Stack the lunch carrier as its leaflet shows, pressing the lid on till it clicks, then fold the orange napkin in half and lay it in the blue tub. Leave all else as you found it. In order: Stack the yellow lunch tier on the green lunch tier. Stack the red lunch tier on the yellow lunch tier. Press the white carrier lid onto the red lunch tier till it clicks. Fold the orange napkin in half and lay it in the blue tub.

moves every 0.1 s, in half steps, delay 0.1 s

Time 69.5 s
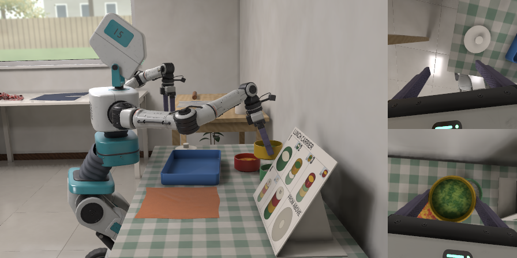C513 R576619635534594497490500401117e489578605 L462607774500600500531500405128e414558829

R516514436499506498500
R510512451
R505506475
R502500493
hold
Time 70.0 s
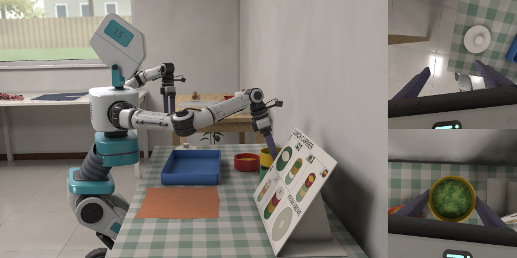C513 R579622624534594496487500401117e488579602 L462607774500600500531500405128e414558829

hold
R500510503
R502522506
R501524504
R500516503
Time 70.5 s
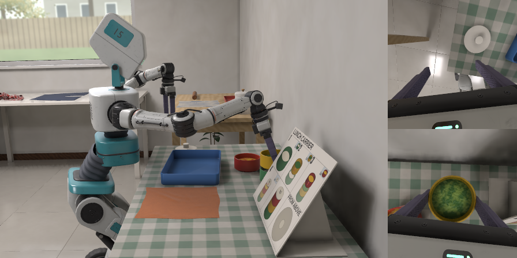C513 R579626625534594495487500401117e488580602 L462607774500600500531500405128e414558829

R500514500
R500512500
R500508500
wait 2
R502508499500500503511
hold
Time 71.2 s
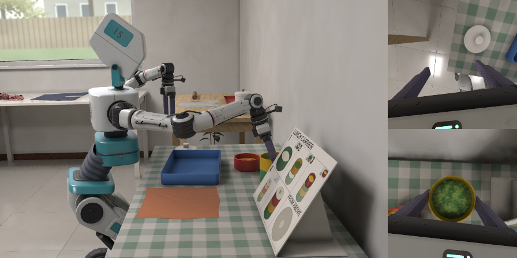C513 R579627625535594496487500401117e488581602 L462607774500600500531500405128e414558829

R501506502500500500500
hold
hold
R499500498
R499486498
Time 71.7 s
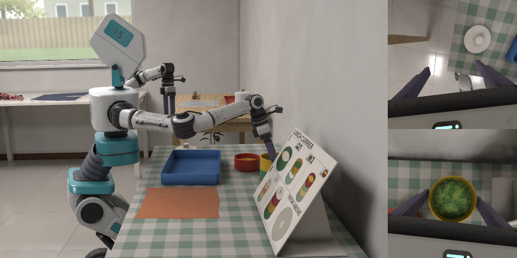C513 R579628625534594496487500401128e488581602 L462607774500600500531500405128e414558829

R500460500
R500434503
R497422505
R487440525
R472476556
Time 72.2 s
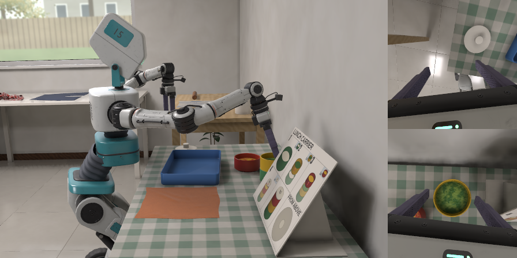C513 R579614626534594496487500401128e489576604 L462607774500600500531500405128e414558829

R459506578
R453518589
R451522590
R453524592
R453530589
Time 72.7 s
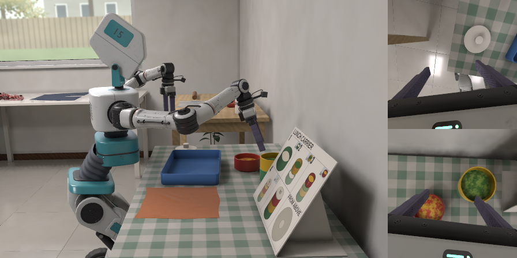C513 R566617651535594495487500401128e490578606 L462607774500600500531500405128e414558829

R455536585
R464540568
R475538548
R485528526
R494512511
